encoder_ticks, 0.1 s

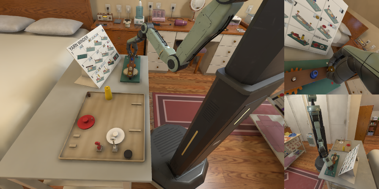R joints -5 17 94 11 -75 -16, 671 109 75, 0 0 -100, 93 38 0, 18, tips 20 38 148, 31 72 149, 9 77 150, -13 49 72. Torso joints 633. Base. Camera -282 526 630, 62 -35 -70, -45 -89 5
1990,2241,3114,2170,1191,1862,18,20,38,148,31,72,149,9,77,150,-13,49,72,633,0,0,2048

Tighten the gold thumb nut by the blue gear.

1943,2227,3135,2026,1200,2083,3,22,66,137,29,60,144,7,60,144,-13,50,70,633,0,0,2048
